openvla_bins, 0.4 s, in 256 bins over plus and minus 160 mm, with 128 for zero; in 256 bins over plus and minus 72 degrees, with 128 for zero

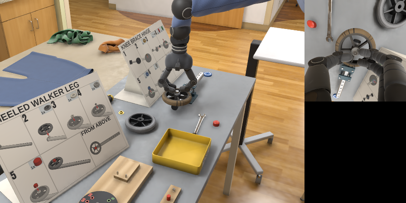R 106 -46 1379, 0 86 51, -98 -10 17, 14, tips 0 -19 158, 15 18 161, -15 17 160. Base. Camera 1585, 1 -86 -51

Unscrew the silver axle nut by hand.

130 129 127 128 171 153 23 128 128 128 128 128 128 128 128 128 128 128 128
